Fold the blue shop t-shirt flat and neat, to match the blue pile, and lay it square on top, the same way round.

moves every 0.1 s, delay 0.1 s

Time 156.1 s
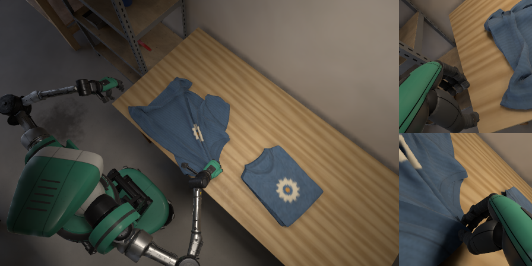C572 R521810301505600506567492573000t516544622i520559625m504558625r488552621l472555609e493754195 L397782393500600500440500420046t515484624i521423626m504423625r488423622l472421609e298746358

L509514494500502500500t500495500i500504500
L511519492500503499500t500498500i500502500m500502500r500502500
L513524491501503499500t500496499i500503499l500502500
L513528491501504499500t501490499i500506499m500503500r500503500l501503500
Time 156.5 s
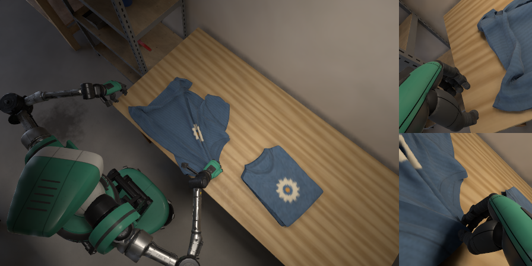C572 R521810301505600506567492573000t516544622i520559625m504558625r488552621l472555609e493754195 L401788391501600500437501422040t515480624i520426626m504425625r488425622l472422609e299746359

L512529492501504499500t500500501i500501500m500500501
L510530493501504499500t500496500i500503500m500502500l500502500
L508530494t499504500i501498500
L506531496500501499500
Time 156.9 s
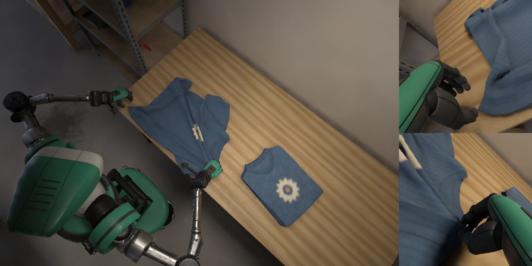C572 R521810301505600506567492573000t516544622i520559625m504558625r488552621l472555609e493754195 L406801388502600502433502426033t515476624i520430625m504427625r488427621l472425609e302748361

L505529497t500503500
L503526498
L502519499
L501513499
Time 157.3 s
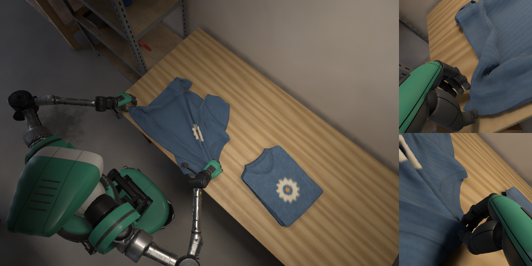C572 R521810301505600506567492573000t516544622i520559625m504558625r488552621l472555609e493754195 L408812387502600502433503426036t515479624i521428625m504427625r488427621l472425609e304749363

L500507500
hold
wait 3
L500501500
L500503500e501498501
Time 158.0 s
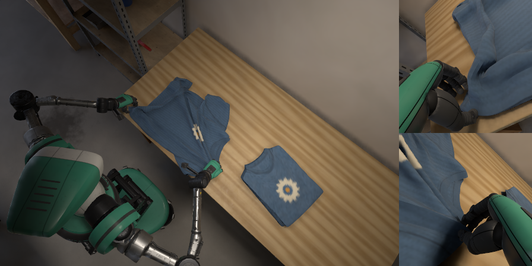C572 R521810301505600506567492573000t516544622i520559625m504558625r488552621l472555609e493754195 L408815387502600502433503426036t515479624i521428625m504428625r488427621l472425609e305750364

L500505499e502496502
L500504500e502498501
L500505500
L500505500
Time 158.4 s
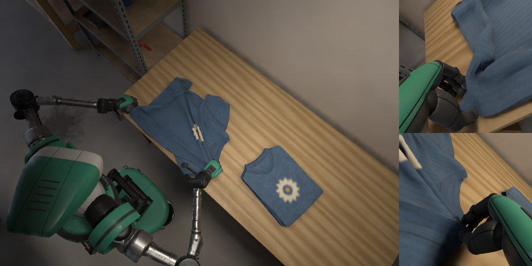C572 R521810301505600506567492573000t516544622i520559625m504558625r488552621l472555609e493754195 L408816387502600502433503426036t515479624i521428625m504428625r488427621l472425609e306749364

L500504499
L499505499
L500500500
Li499500501
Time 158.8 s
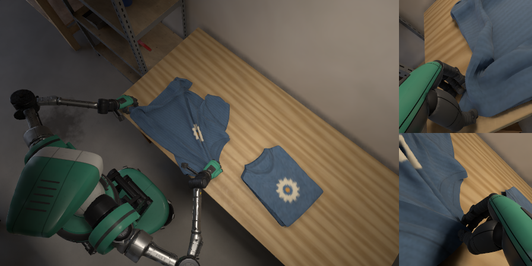C572 R521810300505600506567492573000t516544622i520559625m504558625r488552621l472555609e493754195 L408817387503600502433503426036t515478624i521428625m504428625r488427621l472425609e306750364

Li499500501
hold
hold
Li500499500
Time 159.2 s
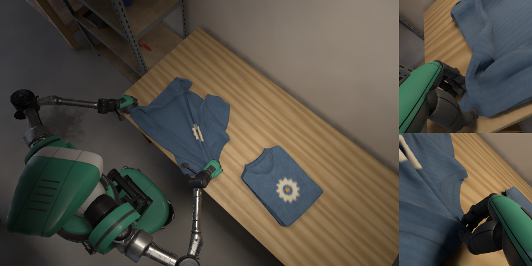C572 R521810301505600506567492573000t516544622i520559625m504558625r488552621l472555609e493754195 L408817387503600502433503426036t515479624i521428626m504428625r488427621l472425609e306750364

hold
L499501500
L499502500i500499500
hold
L500503500
hold
hold
Li501499500
hold
Lt500500501i501498500
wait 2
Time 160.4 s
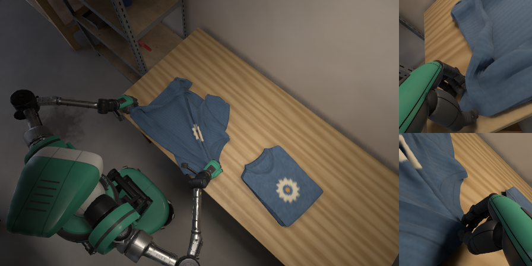C572 R521810300505600506567492573000t516544622i520559625m504558625r488552621l472555609e493754195 L408817387503600502433503426036t515479624i521428625m504428625r488427621l472425609e306750364

Li500499500
hold
Li499500500
Lt500501500
L500502500500500501500
Lt500499499i500501500m500502500r500502500l500502500
Lt500495499m500501500r500505500l500505500
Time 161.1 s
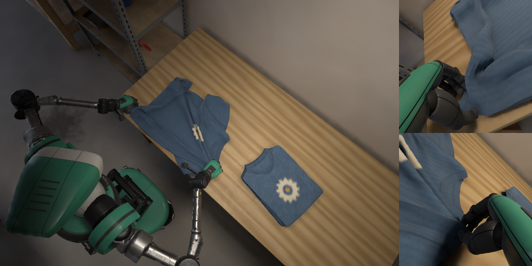C572 R521810300505600506567492573000t516544622i520559625m504558625r488552621l472555609e493754195 L408817387502600502432502426036t515478625i521427625m504428625r488427621l472425609e306750364

L499502500t501487497i500505499m500502499
Lt502479495i500509498m500504499
Lt502476492i500513497m500506498
L499502500t503476490i500514496m500508498r500502500l500502500
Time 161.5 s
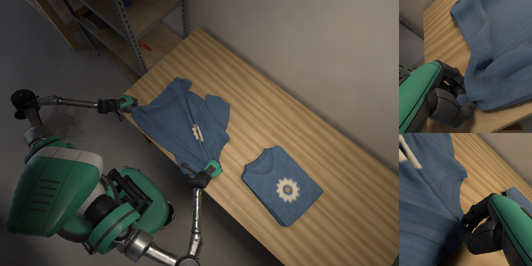C572 R521810300505600506567492573000t516544622i520559625m504558625r488552621l472555609e493754195 L408818387502600502433503426015t516462621i521433624m504431624r488432621l472430609e306750364

L500502500t501487495i500509498m500507499r500504500l500504500
Lt500499501i500504500m500503500
L500502500t499504503i499502501m500500501r500504500l501504500
Lt499506503i500501501m500500501r500504500l501504500
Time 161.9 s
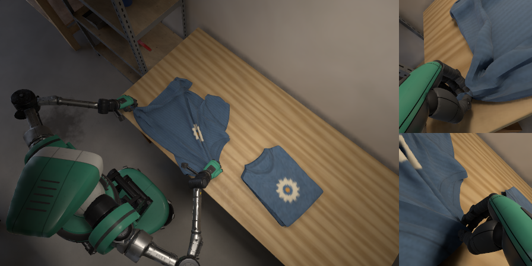C572 R521810300505600506567492573000t516544622i520559625m504558625r488552621l472555609e493754195 L408818387502600502433503426000t517453618i521439623m504437623r488436621l472434609e306750364

Lt499506503i500500501
Lt500506503i500499501m500500501r500501500l500501500
L499503499t499512503i500497501m500499501r500497500l500497500
Lt499512503i500497502m500499501
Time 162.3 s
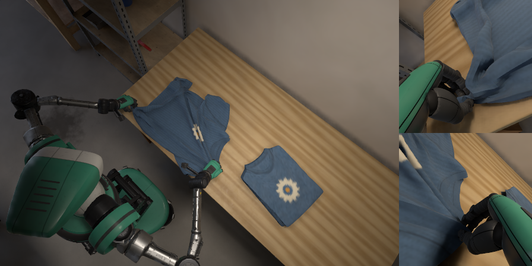C572 R521810300505600506567492573000t516544622i520559625m504558625r488552621l472555609e493754195 L408818387502600502433503426007t516461622i521440624m504437624r488439621l473437609e306750364

Lt499506502m500500501r499500500l500500499
L499503500t500498500i500497501r500504500l500504500
L499503500t501487496i500503499m500503499r500505500l500505500
Lt502479493i500507498m500505498r500504500
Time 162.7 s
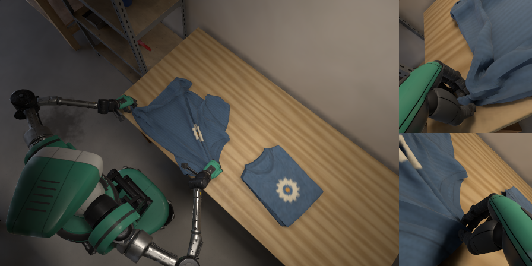C572 R521810300505600506567492573000t516544622i520559625m504558625r488552621l472555609e493754195 L408817387502600502433503426014t515467624i521439625m504437625r488439621l473437609e306750364

L500502500t502480493i500508497m500505498
Lt503477489i499512495m501507497
Lt504474486i499515494m501507497r500501500l500501500
L500502500t505469481i499520492m501509496
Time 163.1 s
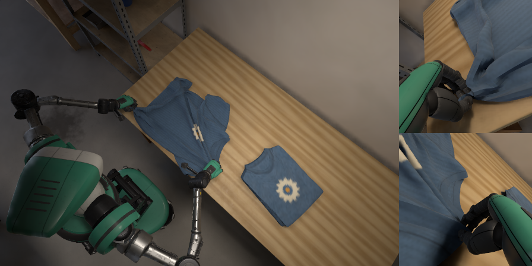C572 R521810300505600506567492573000t516544622i520559625m504558625r488552621l472555609e493754195 L408818387502600502433503426000t516455621i521440624m504441623r487442621l473440609e306750364

Lt505469480m500509496r500501500l500502500
L499503500t505469480i499522491m500509497r500502500
Lt505468479m500509496l500502500
Li499523490m500510496r500502500
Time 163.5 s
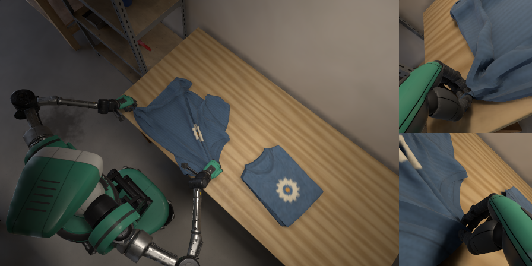C572 R521810300505600506567492573000t516544622i520559625m504558625r488552621l472555609e493754195 L408818387502600502433503426000t516453620i521440624m504443624r487444621l473442609e306750364

L500502500l500502500
Lr500501500
Lt505468479i498524490r500501500
L500503499
Lm501510496r500501500l500501500
Lt506467479i500525489r500501500
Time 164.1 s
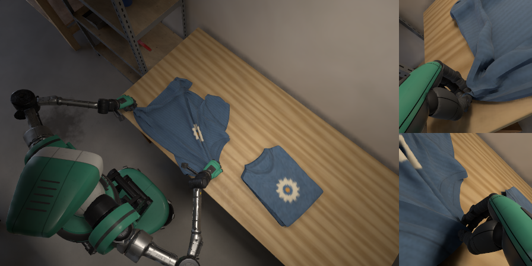C572 R521810300505600506567492573000t516544622i520559625m504558625r488552621l472555609e493754195 L408817387502600502433503426000t515453621i520440625m503444623r487446621l473444609e306750364

L499503501
Lt506467478m502510495r500501500l500501500
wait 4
Lt506467478
hold
hold
hold
R499497500 L499498501
R499493499 L500492501
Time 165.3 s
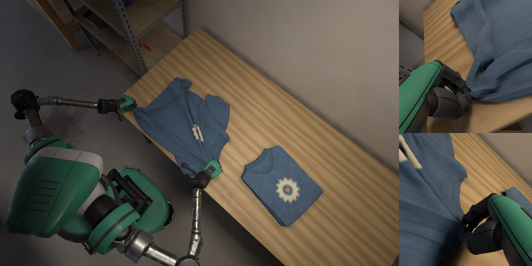C572 R521810300505600506567492573000t516544622i520559625m504558625r488552621l472555609e493754195 L408817387502600502432503426000t515452621i519440625m504445624r487447621l472445609e306750364

R498488498 L501483502500500499500i500526488
R498485497 L501475503501500499500
R497480496 L501468503502500499500
R498477497 L502465503502500499500
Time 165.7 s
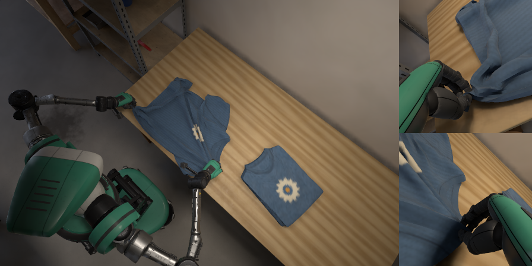C572 R520805300505600506567492573000t516544622i520559625m504558625r488552621l472555609e493753194 L408810388503600502433504426000t516452621i522440625m504444624r487447621l472445609e305749363

R498475498501499499500 L502463504501500498500
R499474499 L502464504501500498500
R500472499501500499500 L503463505502500498500
R500471500502500498500 L503464505503500498500
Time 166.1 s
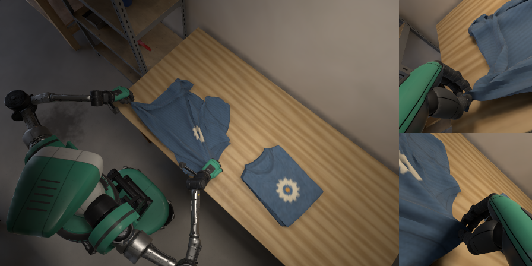C572 R519795299506600507567490574000t516544622i520559625m504558625r488552621l472555609e492751192 L409795389505600505433507426000t516452621i522440625m504444624r487447621l472445609e304747362

R500470500502500498500 L504463505
R501469501502500498500t505536477 L504463505502500498500
R501468501502500498500 L504463506502500498500
R501467501502500498500 L504464507503500498500
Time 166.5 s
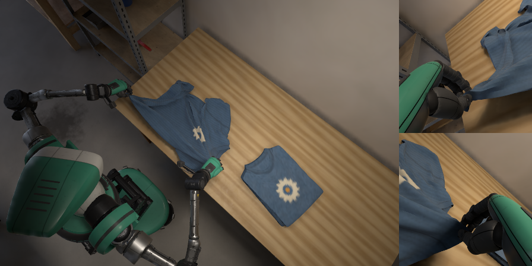C572 R519782299509599510567486573000t516544622i520559625m504558625r488552621l472555609e492749191 L410780391508599508433511427000t516452621i522440625m504444624r487447621l472445609e304745363

R501466501502500498500i499474488m501487494l500499500 L505464506503500498500
R501466501502500499500 L505464506502500497500
R502465501502500498500 L504464506502500498500e506491504
R502465501502500498500t505537477 L503464506503500498500e507490504
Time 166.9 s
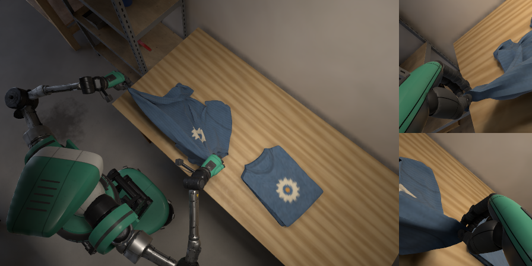C572 R520768300512598513566483573000t516544622i521559625m504558625r488552621l472554609e493748192 L412765394511599511433516427000t516452621i522440625m504444624r487447621l472445609e307743364

R501464501502500498500 L503464505503500498500
R500466501502500498500t505537476m501486494 L503465505502500498500
R501465501502500498500 L503464505502500498500
R501465501502500498500 L503463504503500498500e508489502
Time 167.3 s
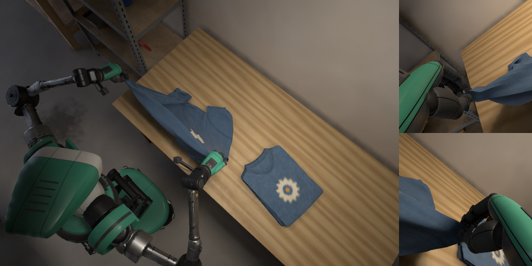C572 R520754300515598516566478572000t516544622i521559626m503558625r488552621l472554609e494746195 L414750396514598515434520428000t516452621i522440625m504444624r487447621l472445609e310739366

R501465500502500498500i499473487r500499500 L501463502503500497500
R500465500502500498500 L500463501503500497500
R499465500503500497500 L499464501503500497500
R499466500504500496500 L499464500504500497500
